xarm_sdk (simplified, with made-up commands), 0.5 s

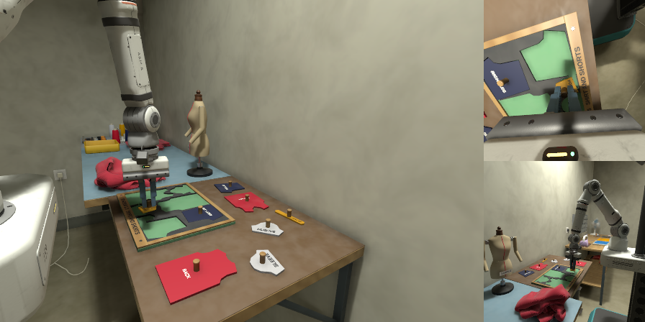R 358 252 62, 1 0 -100, -98 18 -1, 12. Base. Camera 228 -401 336, 53 81 -24, 84 -55 2
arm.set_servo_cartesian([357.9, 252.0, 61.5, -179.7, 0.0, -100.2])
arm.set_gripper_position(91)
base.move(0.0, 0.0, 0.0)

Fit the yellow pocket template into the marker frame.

arm.set_servo_cartesian([351.0, 261.6, 43.2, -179.7, 0.3, -109.4])
arm.set_gripper_position(2)
base.move(-0.2, 0.0, 0.0)
